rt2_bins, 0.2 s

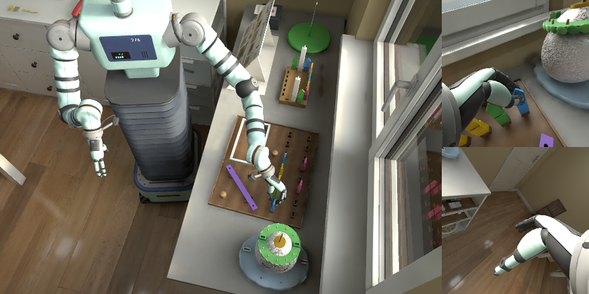R 456 -100 238, 0 0 -100, 100 0 0, 81, tips 13 -10 103, 18 89 104, 3 90 105. L 578 518 92, 48 -16 -86, -32 -95 0, 2, tips 13 -34 104, 18 -49 105, 3 -48 105. Base. Camera 1124 334 1405, -52 -1 -85, 3 100 -3

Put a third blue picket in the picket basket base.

0 128 128 128 128 128 128 0 128 128 128 128 128 128 128 128 128 128 128 136 128 128 128 255 128 128 128 128 128 128 128 128 128 128 128 128
